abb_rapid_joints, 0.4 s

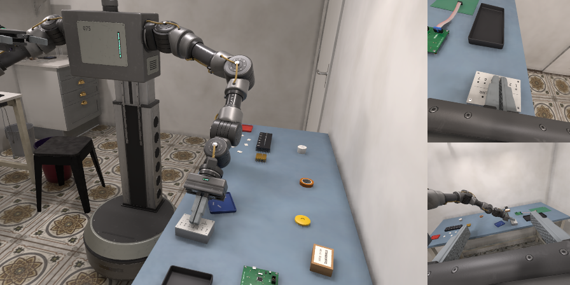R joints 50 37 -18 134 -57 6 -93, 435 -72 439, 16 99 -7, 98 -15 11, 110. L joints 63 64 -104 73 5 -4 -88, 655 560 47, 83 -7 -56, -9 -100 0, 2. Torso joints 761. Camera 1260 738 549, -89 -20 -40, -24 97 4
T_ROB_R: MoveAbsJ [50.2,37.0,-17.7,134.0,-56.7,6.5,-93.1], vmax, fine, tool0;
T_ROB_R: g_MoveTo 110.0;
T_ROB_L: MoveAbsJ [63.4,64.3,-103.6,72.8,5.3,-4.1,-87.9], vmax, fine, tool0;
T_ROB_L: g_MoveTo 2.4;
Set_torso [760.7];

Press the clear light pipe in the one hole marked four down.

T_ROB_R: MoveAbsJ [50.3,37.0,-17.7,134.0,-56.7,6.4,-93.1], vmax, fine, tool0;
T_ROB_L: MoveAbsJ [63.5,64.1,-103.7,72.0,4.6,-3.0,-87.8], vmax, fine, tool0;
T_ROB_L: g_MoveTo 0.0;
